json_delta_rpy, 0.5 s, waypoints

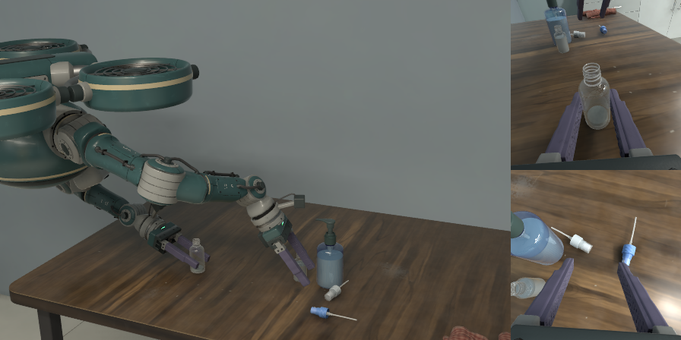R 353 -540 828, 37 -40 -84, -81 -58 -8, 61. L 275 -245 781, 24 -91 -34, -97 -26 0, 34. Camera -661 -1535 1539, 62 71 -31, 75 -66 -2

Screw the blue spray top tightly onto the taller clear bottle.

{"right": {"position": {"x": -33.4, "y": -35.7, "z": -13.9}, "rotation": {"roll": -4.9, "pitch": 2.6, "yaw": -11.0}, "grip": 0.53}, "left": {"position": {"x": -0.7, "y": -0.9, "z": -0.6}, "rotation": {"roll": -0.3, "pitch": 0.1, "yaw": 0.0}, "grip": 0.37}}
